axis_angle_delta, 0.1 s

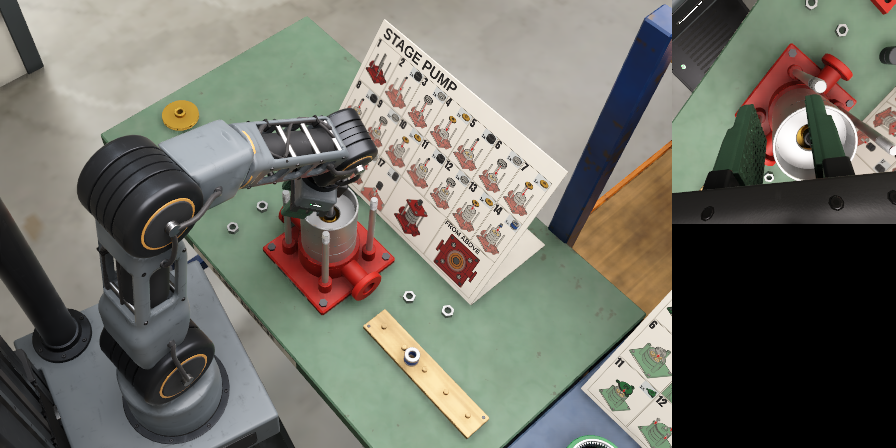R 337 144 232, -26 30 -92, 48 86 14, 33. Base. Camera 45 -479 1254, 27 46 -85, 88 -48 2

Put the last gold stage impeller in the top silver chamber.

position: -1.8 5.6 -0.3; rotation: 0.20 0.53 -0.82 21.2
base: 0.0 0.0 0.0
